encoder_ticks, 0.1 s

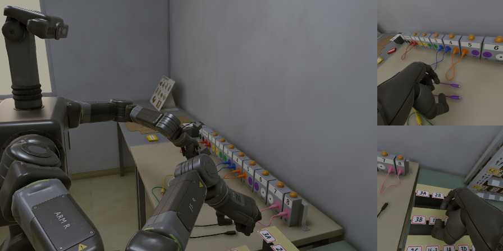R joints 65 68 -63 124 51 -72 83, 464 -260 192, 11 30 -95, 94 -34 0, 12, tips 17 28 106, 18 66 108, 6 43 74, -10 40 66, -21 39 59. L joints 78 42 -83 111 40 -95 122, 522 184 159, 22 -19 -96, -64 -77 0, 13, tips 17 -27 107, 18 -67 108, 6 -43 74, -10 -41 66, -22 -39 59. Torso joints 313. Base. Camera 143 -812 652, 31 90 -30, 95 -33 1
2787,2824,1330,3463,2628,1233,2993,12,17,28,106,18,66,108,6,43,74,-10,40,66,-21,39,59,2941,2525,1098,3306,2505,965,3432,13,17,-27,107,18,-67,108,6,-43,74,-10,-41,66,-22,-39,59,313,0,0,2048

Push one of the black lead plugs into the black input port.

2788,2821,1329,3463,2627,1230,2994,12,17,28,106,17,66,108,6,44,74,-10,40,66,-21,39,59,2940,2527,1098,3305,2506,967,3430,13,17,-27,107,17,-67,108,6,-43,74,-10,-41,65,-21,-39,58,313,-3,-12,2048
